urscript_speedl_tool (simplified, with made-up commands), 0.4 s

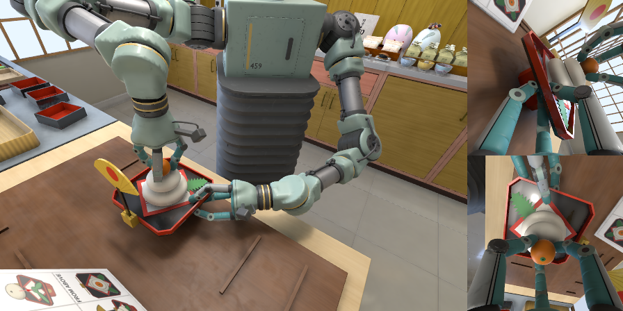R -139 358 378, -1 100 0, -71 -1 -70, 33, tips 0 -22 145, 8 19 144, -31 6 144. L -72 440 357, -99 12 -3, -12 -99 -1, 1, tips 0 11 143, 8 -4 149, 0 -5 144. Base. Camera 515, 3 63 78, 100 -5 0

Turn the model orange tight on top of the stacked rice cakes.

right: speedl(in_tool([0.001, -0.005, 0.007, 0.01, -0.01, -0.44]), a=5)
right: rq_move(221)
right: set_thumb([0.000, 0.000, 0.000])
right: set_index([0.000, 0.000, 0.000])
right: set_middle([0.000, 0.000, 0.000])
left: speedl(in_tool([0.001, 0.000, -0.001, 0.00, 0.00, 0.00]), a=5)
left: rq_move(184)
left: set_thumb([0.000, 0.000, 0.000])
left: set_index([0.000, 0.000, 0.000])
left: set_middle([0.000, 0.000, 0.000])
set_base([0.000, 0.000, 0.000])
